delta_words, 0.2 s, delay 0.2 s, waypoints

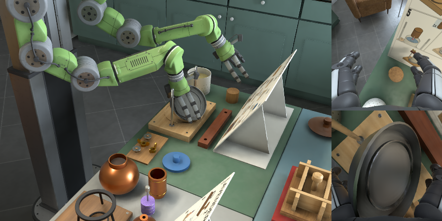R 76 824 1228, 22 97 9, 41 0 -91, 126, tips 18 -99 129, 18 97 132, -18 97 132, -18 -96 133. L 322 744 1400, 64 77 -4, -6 0 -100, 122, tips 18 69 147, 18 -69 147, -18 -69 147, -18 69 147. Base. Camera 1676, 0 56 83, 100 -1 0

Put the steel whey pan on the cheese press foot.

R right 1 near 3 tipnear 2t500504502i500496502m500499501r500503501 L right 0 cw 1 close 1t500500501i500500500m500500500r500500500 B500500500
